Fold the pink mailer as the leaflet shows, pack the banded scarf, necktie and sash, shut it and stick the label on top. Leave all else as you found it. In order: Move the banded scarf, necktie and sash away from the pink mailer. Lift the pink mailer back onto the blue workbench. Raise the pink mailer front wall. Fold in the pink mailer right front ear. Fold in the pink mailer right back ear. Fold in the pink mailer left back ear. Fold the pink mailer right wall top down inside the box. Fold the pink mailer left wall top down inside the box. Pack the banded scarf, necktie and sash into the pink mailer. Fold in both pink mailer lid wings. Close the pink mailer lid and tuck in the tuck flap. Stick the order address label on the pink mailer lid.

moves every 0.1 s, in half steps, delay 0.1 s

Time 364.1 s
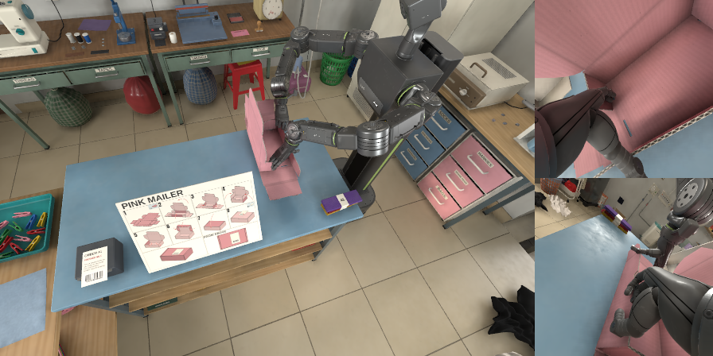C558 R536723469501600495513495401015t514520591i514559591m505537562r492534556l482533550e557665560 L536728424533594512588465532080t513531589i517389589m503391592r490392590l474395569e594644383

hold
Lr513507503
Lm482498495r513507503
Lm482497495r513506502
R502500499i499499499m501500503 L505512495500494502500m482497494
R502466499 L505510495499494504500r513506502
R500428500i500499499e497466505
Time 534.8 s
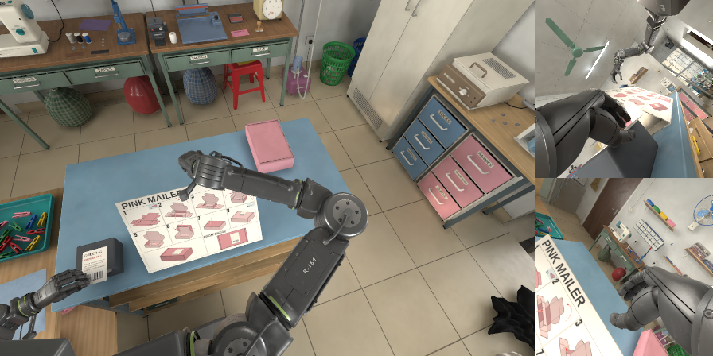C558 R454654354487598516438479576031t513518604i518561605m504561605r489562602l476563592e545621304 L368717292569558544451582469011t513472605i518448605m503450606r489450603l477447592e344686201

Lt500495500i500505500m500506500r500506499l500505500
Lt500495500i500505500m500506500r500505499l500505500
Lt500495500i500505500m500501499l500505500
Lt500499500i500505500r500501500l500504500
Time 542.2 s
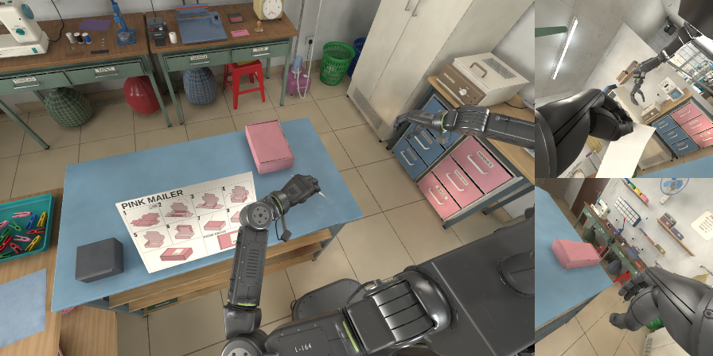C558 R633654402487598516439479577031t513518604i518561605m504561605r489562602l476563592e726621351 L548652341561568542444574462000t513464604i519455605m503457606r490458602l477459592e505658245

B497456500
Lt499487494i498510495r500502499 B497460499
B498465500
B498470500
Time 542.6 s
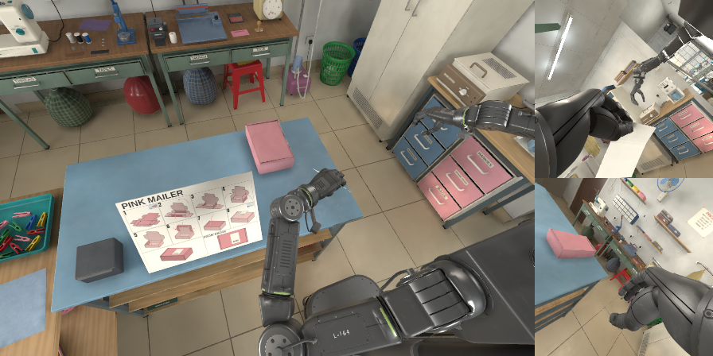C558 R649654406487598516439479577031t513518604i518561605m504561605r489562602l476563592e740621355 L564652345561568542444574462000t513464604i518455605m503457606r490458602l477459592e518658249

B498476500
B499481499
B499487500
B500492500
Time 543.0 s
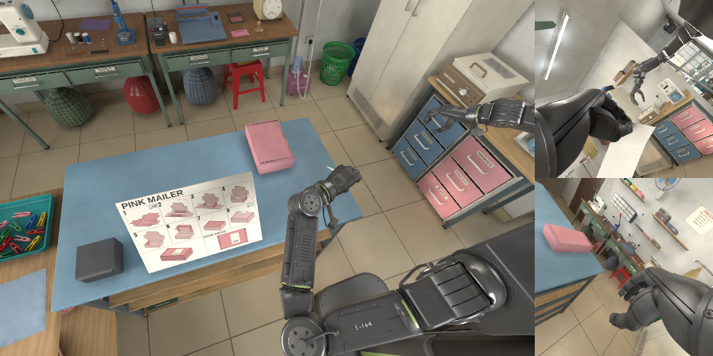C558 R660654409487598516439479577031t513518604i518561605m504561605r489562602l476563592e751621358 L575652348561568542444574462000t513464604i517455605m503457606r490458601l477459592e529658252

B500496501
B500496504
B500493511
B501488518
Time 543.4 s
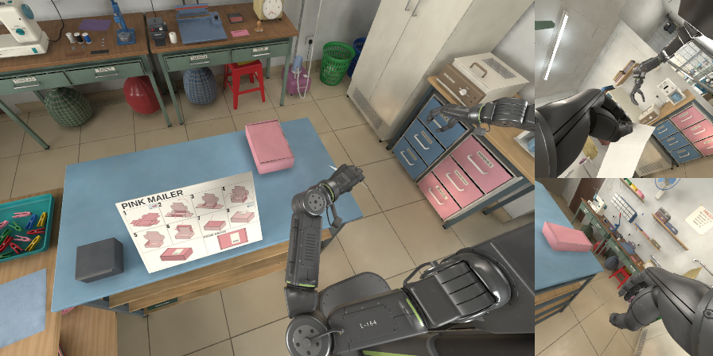C558 R661654409487598516439479576031t513518604i518561605m504561605r489562602l476563592e752621358 L576652348561567542445574461000t513464604i517455605m503457606r490458601l477459592e531658252

B501483525
B501479532
B502474539
B502470545
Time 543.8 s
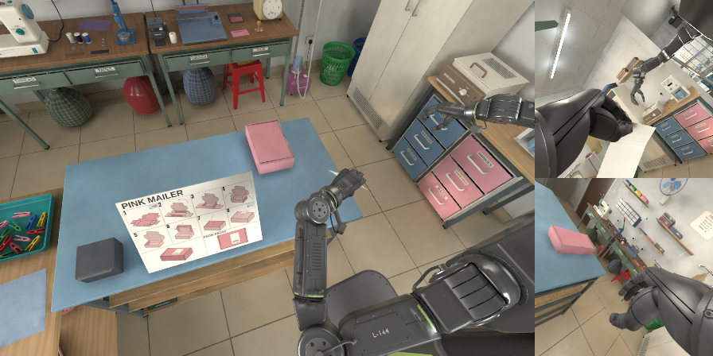C558 R657654411486598515434479572031t513518604i518561605m504561605r489562602l476563592e752621367 L577652345558567546447574458000t513464604i517455605m503457606r490458601l477459592e538658246

Li500510496m501506497 B502465551
B503462557
B504458563
B504455567
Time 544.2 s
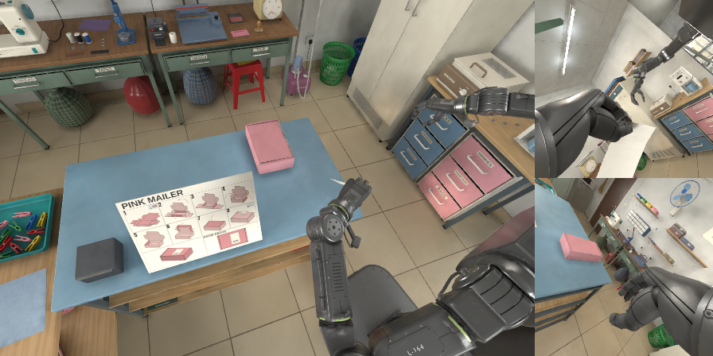C558 R649654416484598513424479562031t513518604i518561605m504561605r489562602l476563592e749621386 L579652338551567554454574451000t513464604i517455605m504457606r490459601l477459592e556658235

B505452572
B505449576
B506447579
B506445582
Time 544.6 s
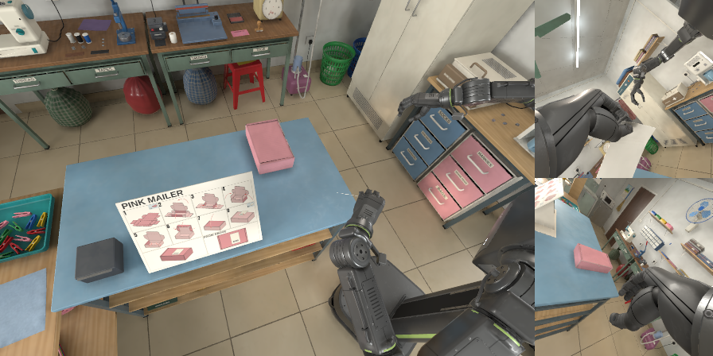C558 R637654420481598510413479545031t513518604i518561605m504561605r489562602l476563592e741621412 L584652330538567563465574442000t513464604i518455605m505457606r490459601l477459592e583658224

B506444584
B506443586
B507442587
B507441588
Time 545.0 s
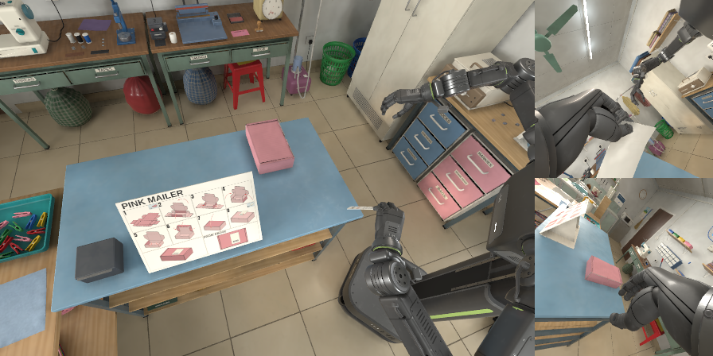C558 R622654422480598505405479523031t513518604i518561605m504561605r489562602l476563592e725621439 L593652322522567570480574436000t513464604i518455605m505457606r490459601l477459592e616658218

B507441588
B507441588
B506442587
B506443585
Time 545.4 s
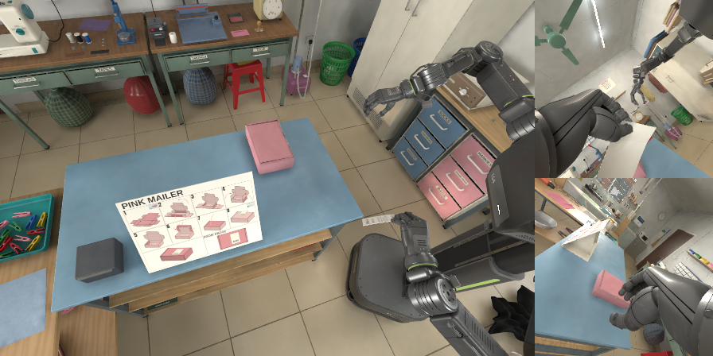C558 R604654420479598499402479495031t513518604i518561605m504561605r489562602l476563592e695621467 L604652315501567574499574433000t513464604i518455605m505457606r490459601l477459592e661658224

B506445582
B506447579
B505449576
B505452573
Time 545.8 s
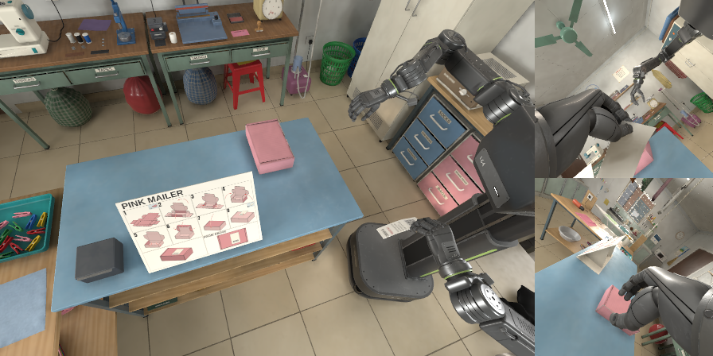C558 R590654414480598494406479472031t513518604i518561605m504561605r489562602l476563592e668621481 L615652313484567572515574434000t513464604i518455605m505457606r490459601l477459592e691658237

B504455568
B504458563
B503461557
B503465552
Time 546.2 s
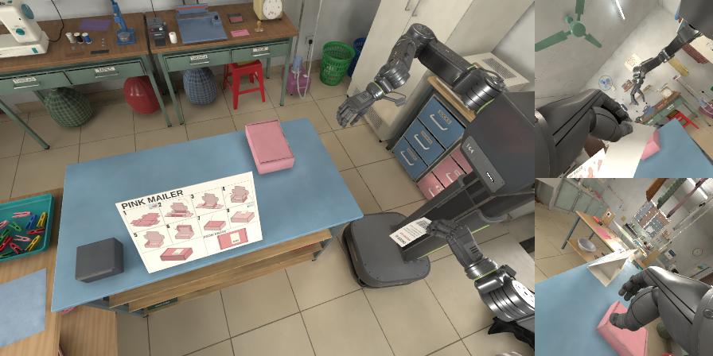C558 R581654408481598490413479456031t513518604i518561605m504561605r489562602l476563592e650621486 L623652312471568568526574438000t513464604i518455605m505457606r490459601l477459592e708658248

B502469546
B502474540
B501478533
Lt500487495r500501500 B501482526
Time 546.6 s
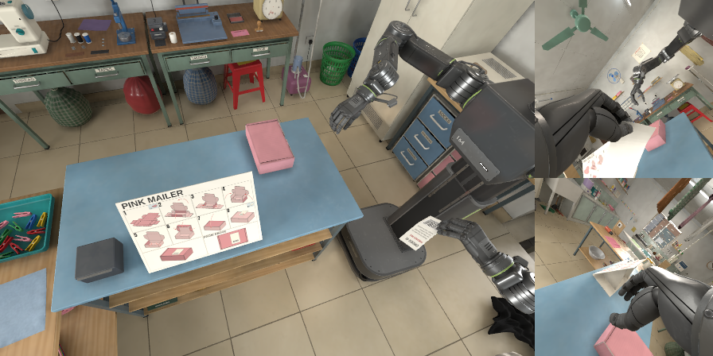C558 R575654402483598488420479444031t513518604i518561605m504561605r489562602l476563592e632621489 L630652313462568563535574442000t513464604i518455605m505457606r490459601l477459592e723658261

B501487519
B501492512
hold
B501495501
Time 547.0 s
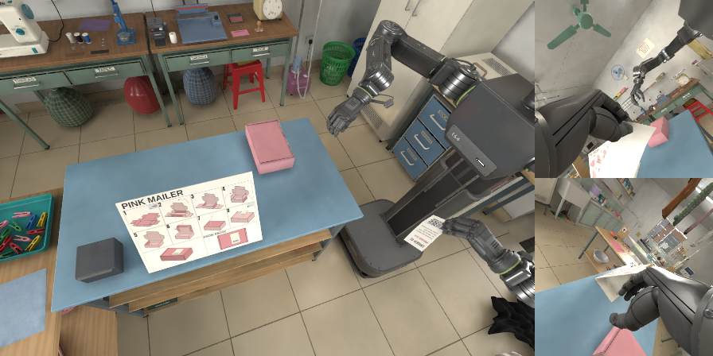C558 R572654399484598487423479440031t513518604i518561605m504561605r489562602l476563592e624621489 L632652314459568561538574444000t513464604i518456605m505457606r489458602l477459592e728658267

B502487499
B503476499
B505467499
B507458499
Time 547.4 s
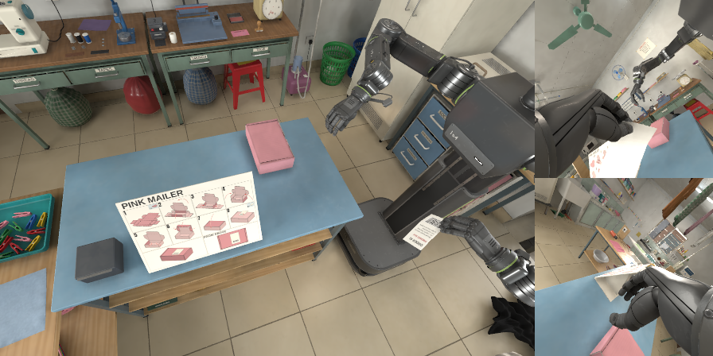C558 R571654402483598488423479440031t513518604i518561605m504561605r489562602l476563592e622621494 L631652316458567562538574445000t513464604i518456605m505457606r489459602l477459592e726658272

B508450499
B509443499
B510438499
B511434498
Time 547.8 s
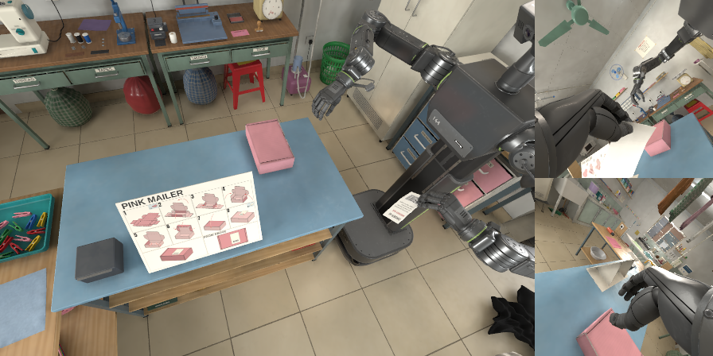C558 R561654421484598487423479440031t513518604i518561605m504561605r489562602l476563592e613621512 L621652336459567561538574444000t513464604i518456605m505457606r489459602l477459592e717658290

B511432498
B511431498
B511431498
B511433498
